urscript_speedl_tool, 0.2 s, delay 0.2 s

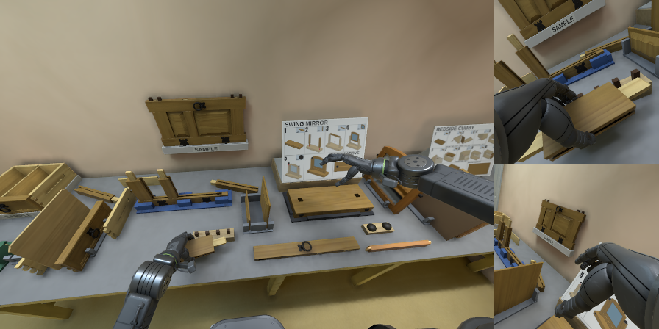R 287 409 393, -56 82 12, -46 -42 78, 71, tips 13 -2 105, 18 81 105, 3 81 105, -11 81 102, -23 80 90. L -198 621 224, 23 96 16, 26 10 -96, 54, tips 13 -6 105, 18 -73 105, 3 -73 105, -11 -73 102, -24 -74 92. Base. Head -5 43. Camera 714, 0 68 73, 100 0 0

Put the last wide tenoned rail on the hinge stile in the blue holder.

speedl(in_tool([0.000, 0.000, 0.000, 0.00, 0.00, 0.00]), a=5) # right
rq_move(30) # right
set_thumb([0.000, 0.000, 0.000]) # right
set_index([0.000, 0.000, 0.000]) # right
set_middle([0.000, 0.000, 0.000]) # right
set_ring([0.000, 0.000, 0.000]) # right
set_little([0.000, 0.000, 0.000]) # right
speedl(in_tool([0.045, -0.111, -0.101, 0.26, -0.31, 0.56]), a=5) # left
rq_move(131) # left
set_thumb([0.000, 0.000, 0.000]) # left
set_index([0.000, 0.000, 0.000]) # left
set_middle([0.000, 0.000, 0.000]) # left
set_ring([0.000, 0.000, 0.000]) # left
set_little([0.000, 0.000, 0.000]) # left
set_base([0.000, 0.000, 0.00])
set_head([0.00, 0.00])
